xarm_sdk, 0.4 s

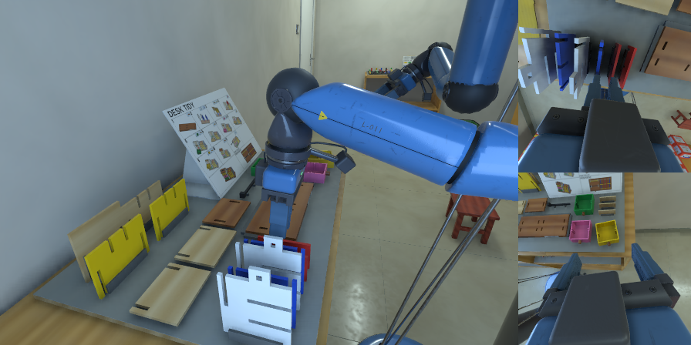R 304 -473 1060, 72 26 -64, 34 -94 1, 94. L 359 198 971, 9 1 -100, 17 -99 1, 18. Base. Camera 188 583 1267, 43 -80 -42, -89 -46 -4
right.set_servo_cartesian([304.2, -473.3, 1059.7, 179.4, -49.9, 20.4])
right.set_gripper_position(850)
left.set_servo_cartesian([358.9, 198.0, 971.3, 179.7, -5.3, 9.7])
left.set_gripper_position(162)
base.move(0.0, 0.0, 0.0)

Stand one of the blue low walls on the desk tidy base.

right.set_servo_cartesian([304.2, -473.4, 1059.7, 179.4, -49.9, 20.3])
left.set_servo_cartesian([342.3, 212.7, 959.0, 180.0, -5.3, 9.8])
base.move(0.0, -0.1, 0.0)
